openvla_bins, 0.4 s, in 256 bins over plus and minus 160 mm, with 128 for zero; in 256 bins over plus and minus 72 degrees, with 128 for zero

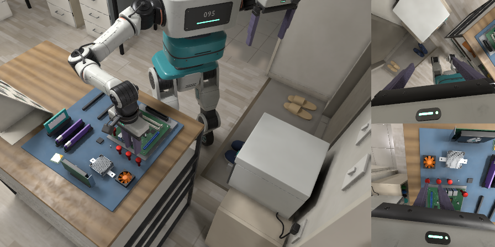R -181 81 946, -6 62 78, -78 -52 35, 32. L 293 -313 1007, -6 62 78, -92 26 -28, 128. Base. Camera 903, 6 -62 -78

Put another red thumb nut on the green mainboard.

137 152 137 129 116 114 64 128 128 128 128 128 128 255 128 128 128
